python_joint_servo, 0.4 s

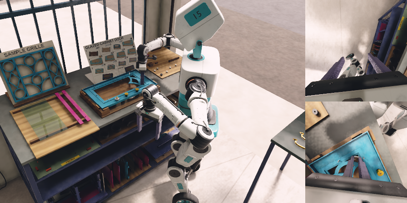R joints 80 46 -79 113 85 -96 -126, 417 -186 65, 0 0 -100, -22 98 0, 17. L joints 102 101 -78 130 104 -109 -79, 260 419 169, 0 0 -100, 94 -35 0, 95. Torso joints 364. Base. Camera 114 1371 1123, 11 -78 -61, -98 -17 4
right.servo_j([1.396, 0.801, -1.376, 1.969, 1.484, -1.682, -2.207])
right.gripper.move(0.017)
left.servo_j([1.772, 1.763, -1.358, 2.273, 1.815, -1.908, -1.380])
left.gripper.move(0.095)
torso.move(0.364)
base.move(0.000, 0.000, 0.000)

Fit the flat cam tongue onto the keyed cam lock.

right.servo_j([1.402, 0.802, -1.372, 1.969, 1.491, -1.689, -2.207])
right.gripper.move(0.013)
